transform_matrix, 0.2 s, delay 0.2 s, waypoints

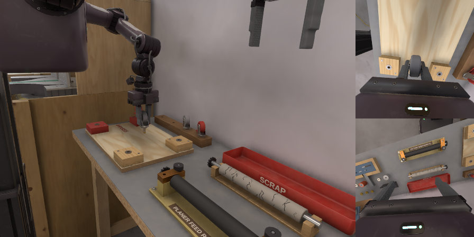R 436 -374 1294, 0 0 -100, 0 100 0, 110. L 344 150 990, 0 1 -100, 97 25 0, 27. Base. Camera 77 -716 1285, 41 86 -30, 91 -42 3
right matrix: -1.000 -0.001 -0.002 0.436 -0.001 1.000 0.002 -0.374 0.002 0.002 -1.000 1.294; gripper: 0.110
left matrix: -0.245 0.969 0.001 0.344 0.969 0.245 0.005 0.150 0.005 0.002 -1.000 0.990; gripper: 0.027
base: 0.000 0.000 0.000

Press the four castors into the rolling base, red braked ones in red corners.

right matrix: -1.000 -0.001 -0.001 0.435 -0.001 1.000 0.002 -0.376 0.001 0.002 -1.000 1.294
left matrix: -0.201 0.980 -0.003 0.301 0.980 0.201 0.001 0.082 0.002 -0.003 -1.000 0.985; gripper: 0.000
base: 0.000 0.000 -0.001
